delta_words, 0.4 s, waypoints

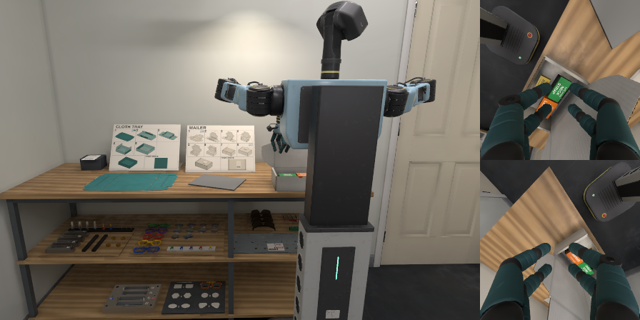R 494 263 1461, -7 99 9, -58 4 -82, 25, tips 18 -21 131, 19 21 131, -19 21 131, -19 -21 131. L 205 312 1455, -1 100 5, -55 -4 84, 26, tips 18 21 131, 19 -20 131, -19 -21 131, -19 21 131. Base. Camera 514, 0 25 97, 100 -1 0

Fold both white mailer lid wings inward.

R left 23 up 3 away 47 ccw 25 tipright 1 open 1t500500500i500500500m500500500r500500500 L left 40 up 39 away 31 cw 27 tipright 1 open 1t500500500i500500500m500499500r500500500 B500500500
